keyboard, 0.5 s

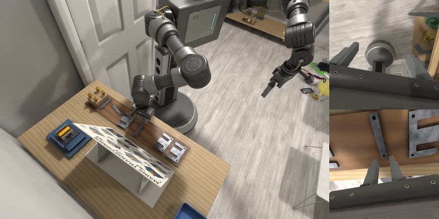R -61 853 517, 0 100 0, -89 0 45, 25. L 560 622 572, 0 100 0, -84 0 -55, 110. Base. Camera 901, 5 82 57, 100 -7 0

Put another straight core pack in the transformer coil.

R> f20
